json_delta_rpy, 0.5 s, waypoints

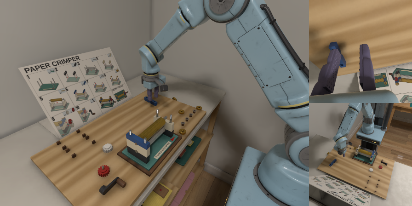R 597 -36 910, 0 0 -100, 11 99 0, 31. Camera 207 479 1277, 50 -69 -52, -81 -59 2

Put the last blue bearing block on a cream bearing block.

{"arm": {"position": {"x": 36.6, "y": -62.7, "z": -42.3}, "rotation": {"roll": 0.0, "pitch": 0.0, "yaw": -1.9}}}
